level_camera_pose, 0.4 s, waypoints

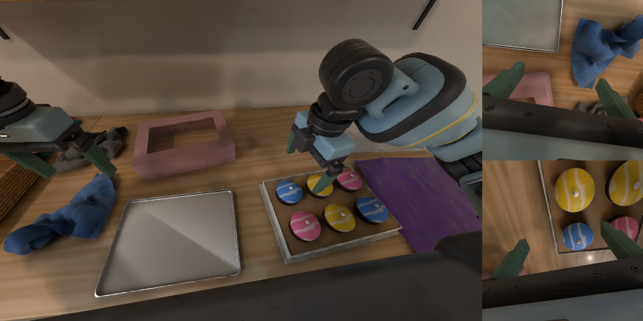R 148 302 234, -1 100 1, 31 1 -95, 110. L -313 247 184, 0 100 -1, -100 0 -1, 110. Base. Head -8 50. Camera 405, 0 77 64, 100 0 0
R537575308499600501531501405110 L422562296500600499400500499110 B500500500 E500500

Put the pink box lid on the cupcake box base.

R528577319499600501530501405110 L418568302500600500410500543110
